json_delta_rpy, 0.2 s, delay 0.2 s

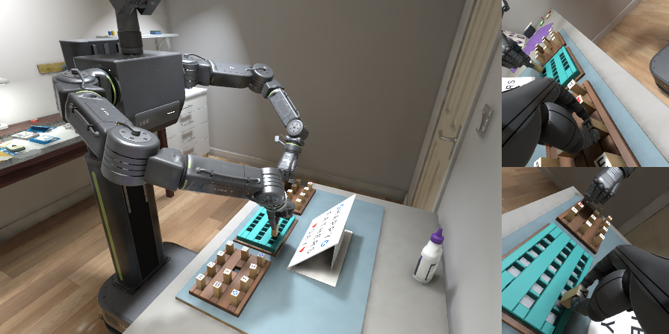R 556 -42 80, -1 0 -100, 1 100 0, 4, tips 13 27 104, 13 50 105, 6 38 53, -8 36 47, -18 35 42. L 469 229 51, 0 0 -100, -1 100 0, 4, tips 13 -28 104, 13 -51 104, 5 -38 53, -8 -35 47, -18 -35 43. Base. Camera 791 -657 588, -41 79 -45, 89 46 1

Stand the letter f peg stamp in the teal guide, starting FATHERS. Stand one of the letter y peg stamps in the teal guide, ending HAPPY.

{"right": {"position": {"x": 0.0, "y": -0.5, "z": -4.0}, "grip": 0.00}, "left": {"grip": 0.00}}
